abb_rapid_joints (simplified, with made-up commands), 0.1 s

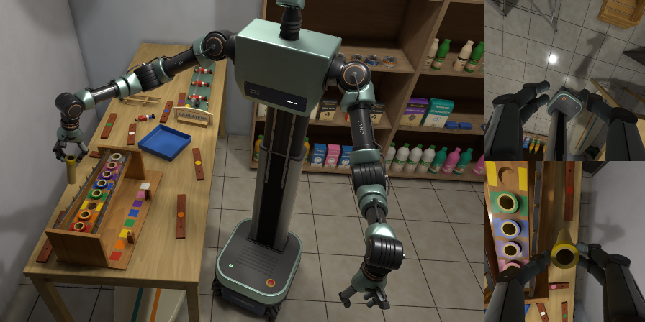R joints 17 56 68 47 -83 45, 482 -659 271, 15 -15 -98, 44 -88 20, 33, tips 0 -26 145, 12 24 147, -12 25 147. L joints 42 26 63 19 -106 113, 589 452 292, 0 1 -100, 58 -82 -1, 45, tips 0 31 145, 12 -30 146, -12 -31 147. Torso joints 931. Base. Camera 1204 322 1260, -69 -27 -67, -41 91 5
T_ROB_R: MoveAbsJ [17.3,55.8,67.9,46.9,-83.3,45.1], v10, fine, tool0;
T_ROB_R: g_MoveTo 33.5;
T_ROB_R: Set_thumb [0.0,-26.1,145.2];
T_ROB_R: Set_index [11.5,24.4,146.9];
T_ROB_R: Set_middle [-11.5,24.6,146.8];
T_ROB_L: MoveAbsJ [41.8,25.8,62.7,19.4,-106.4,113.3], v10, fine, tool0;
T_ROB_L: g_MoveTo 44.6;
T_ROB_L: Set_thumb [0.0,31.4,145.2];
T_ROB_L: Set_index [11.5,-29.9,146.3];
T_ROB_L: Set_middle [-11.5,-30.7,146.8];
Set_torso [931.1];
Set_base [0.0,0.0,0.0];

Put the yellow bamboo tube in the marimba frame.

T_ROB_R: MoveAbsJ [20.0,54.8,69.3,45.0,-87.3,46.9], v150, fine, tool0;
T_ROB_R: g_MoveTo 18.5;
T_ROB_R: Set_thumb [0.0,-15.8,142.5];
T_ROB_R: Set_index [11.5,16.4,144.8];
T_ROB_R: Set_middle [-11.5,16.5,144.8];
T_ROB_L: MoveAbsJ [42.0,25.7,62.0,19.2,-106.1,113.0], v30, fine, tool0;
T_ROB_L: g_MoveTo 44.8;
T_ROB_L: Set_thumb [0.0,31.6,145.3];
T_ROB_L: Set_index [11.5,-30.1,146.3];
T_ROB_L: Set_middle [-11.5,-30.8,146.7];
Set_base [-0.1,-0.1,0.0];
